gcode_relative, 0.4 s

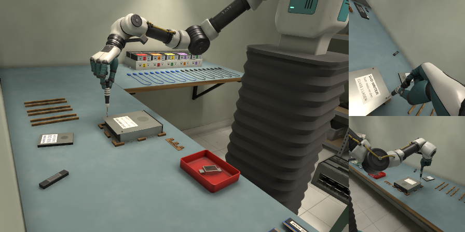R 553 -402 959, 13 10 -99, 89 43 16, 2, tips 23 38 124, 18 63 126, 6 45 63, -10 43 56, -21 38 54. Base. Camera 968 363 1226, -65 -65 -40, -73 67 9

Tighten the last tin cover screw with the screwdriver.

G91 G1 X0.0 Y0.2 Z2.5 A0.0 B0.0 C0.0 S0.0
